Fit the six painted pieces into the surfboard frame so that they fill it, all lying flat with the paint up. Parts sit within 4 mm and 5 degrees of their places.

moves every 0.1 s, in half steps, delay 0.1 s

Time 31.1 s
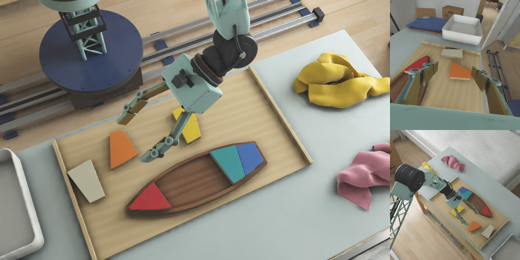C564 R467730358432559456447501585112e486578438

R466530503
R483526502
R497520501
hold
R500504500
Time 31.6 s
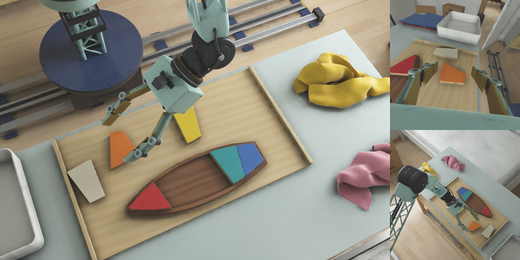C564 R459737359432559456446500584112e484580434

hold
hold
hold
R498506499
R495514497499500502500
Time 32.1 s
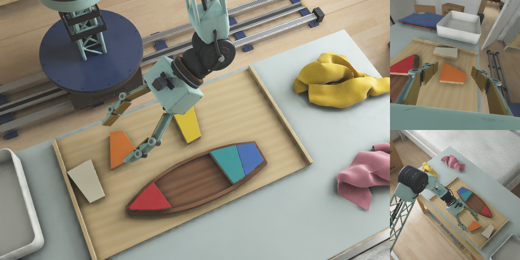C564 R459737359432559457446500584112e484580434

R495520497
R497520498
R497514498
R498510499
hold
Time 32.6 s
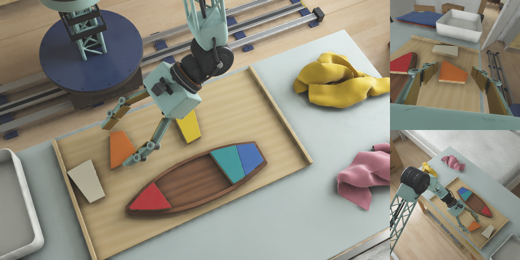C564 R458742359432559456446500584112e485584432

hold
hold
R500500500500500500471
hold
hold
hold
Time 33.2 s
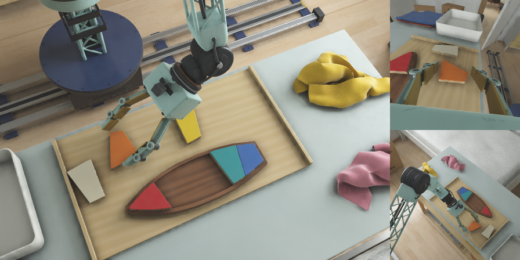C564 R458742359432559456446500584105e485584432

hold
hold
hold
hold
R500486500
R500468500499502497500
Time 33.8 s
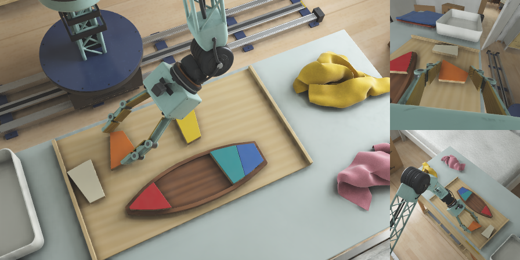C564 R458741359432558456446500584095e485584432

R500444500495510485500
R502430497489520471500
R505434491488534453500
R513448487486546441500
R519462479487554439500
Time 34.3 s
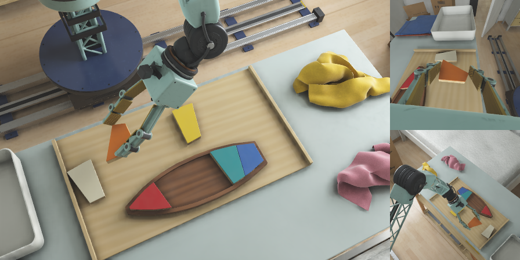C564 R459725357443574464471524593095e470563437

R526472476490556438500
R531482472493560440500
R531488472497562442500
R531494472501562447500
R531498472504562449500
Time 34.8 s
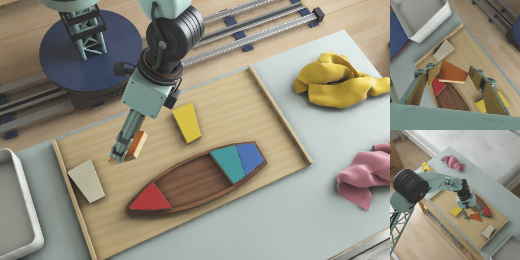C564 R466721351468593481534530589095e455554435

R531498472510564452500
R531498472513566454500
R532502470518568457500
R532502470523568460500
R532502470528570463500
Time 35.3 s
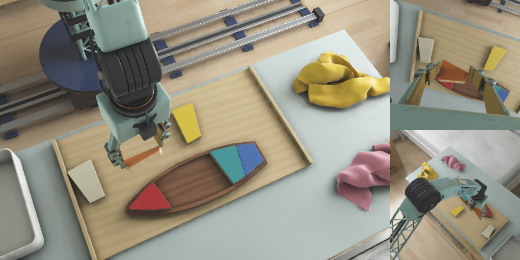C564 R475720343503600504590496544095e439559423

R532502473533570464500
R533504471538568467500
R532504470541566470500
R532506473547566475500
R532506473551564477500
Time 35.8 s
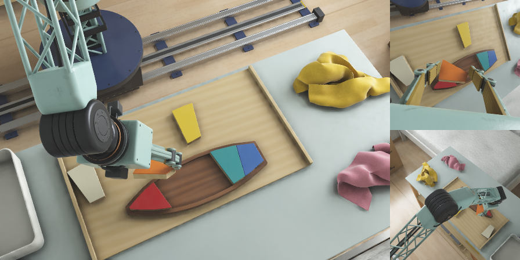C564 R484721336535590526592471475095e428577407

R532510473556558480500
R531514474557554482500
R529522475555548486500
R526528480552542486500
R521540484543532490500
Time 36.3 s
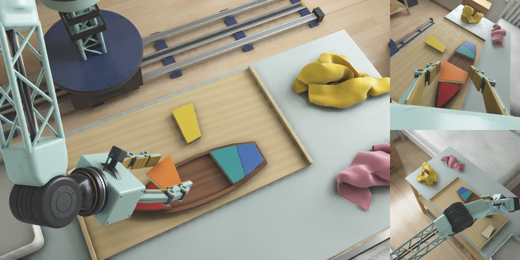C564 R492725329560568543565490425095e422606391

R516548489532522493500
R510544494517514494500
R504534498
R501518498
R500508500
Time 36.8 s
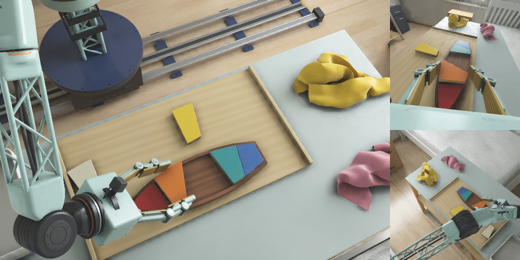C564 R494734327567558546556500417095e419622386

hold
hold
hold
R500502500
R501504498
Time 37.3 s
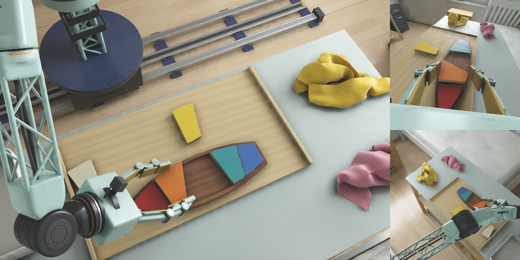C564 R494735327567559546557500417095e420621386

R501506498501498503500
R500508500
R500510500500500500500
R500512500
R500512500
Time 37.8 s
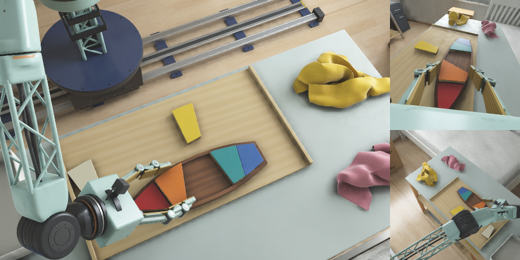C564 R494737327566559546557501418095e420623386

R500510500
R498508499
R496506500
R496504500
R497502498
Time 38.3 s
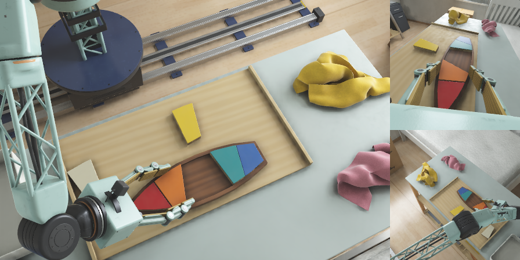C564 R494739327566559546557501418095e420625385

hold
hold
R500502500
hold
hold
R500502500500500500514
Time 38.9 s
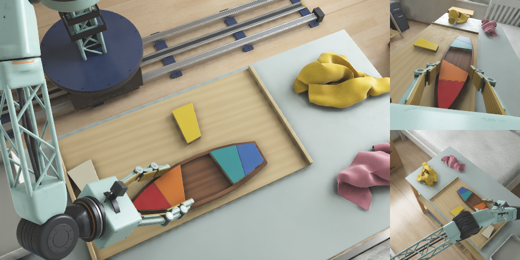C564 R493740326566559546557500418095e420625385

R500502500500500500510
hold
hold
hold
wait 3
R499486502
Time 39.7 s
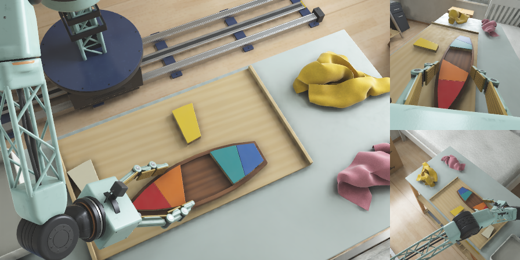C564 R493740326566559546557500418106e420626385

R500470507500500500518
R503456530
R509454556499502502500
R512466586500504500500
R514486606502504501500
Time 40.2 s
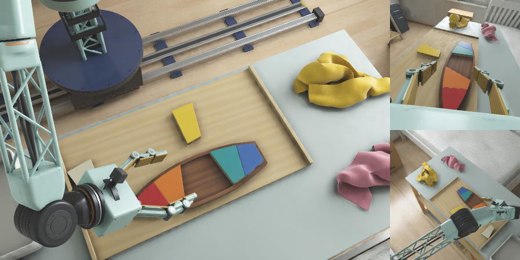C564 R494732333567559545556500417124e420612389

R515498613502502501500
R514498615502500501500
R513500605502500504500
R511506592502500504500
R509516572
